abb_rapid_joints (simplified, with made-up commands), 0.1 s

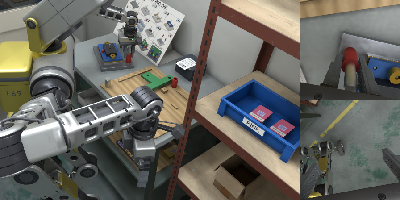R joints 25 120 -10 125 122 -89 25, 275 -376 316, 0 0 -100, 0 -100 0, 110. L joints 48 84 -65 86 86 -74 -79, 366 531 62, -1 1 -100, -99 -16 1, 27. Torso joints 388. Base. Camera 153 -895 985, 19 74 -65, 98 -16 10
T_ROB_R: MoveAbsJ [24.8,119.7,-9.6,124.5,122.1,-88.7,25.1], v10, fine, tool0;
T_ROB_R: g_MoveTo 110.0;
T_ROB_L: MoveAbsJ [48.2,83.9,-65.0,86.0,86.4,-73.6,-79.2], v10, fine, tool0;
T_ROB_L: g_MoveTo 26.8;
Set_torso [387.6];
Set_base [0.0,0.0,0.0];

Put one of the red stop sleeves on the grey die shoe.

T_ROB_R: MoveAbsJ [24.7,119.8,-9.4,124.5,122.1,-88.7,25.1], v10, fine, tool0;
T_ROB_L: MoveAbsJ [48.1,83.9,-65.2,86.0,86.3,-73.3,-79.1], v20, fine, tool0;
T_ROB_L: g_MoveTo 39.8;
